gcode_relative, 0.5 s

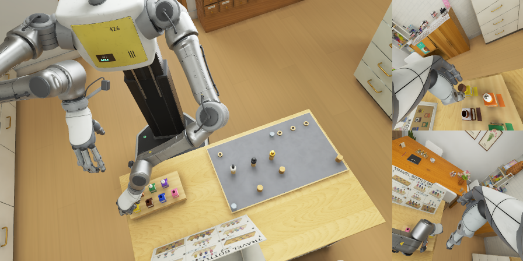R 562 10 548, 0 0 -100, 100 0 0, 104, tips 9 -10 133, 25 112 135, 7 113 135, -11 113 131. L 606 -40 105, 0 0 -100, -61 79 0, 28, tips 15 -28 134, 26 -72 136, 7 -71 135, -11 -45 63. Base. Camera 951 365 1253, -51 -9 -86, 5 99 -13

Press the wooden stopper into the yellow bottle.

T2 G91 G1 X-0.4 Y0.3 Z7.5 A0.0 B0.0 C0.0 S14.5
T2 M100 (thumb) 1.8 -7.7 0.0
T2 M100 (index) -0.9 8.7 0.1
T2 M100 (middle) 0.0 8.1 0.2
T2 M100 (ring) 0.1 1.1 5.8
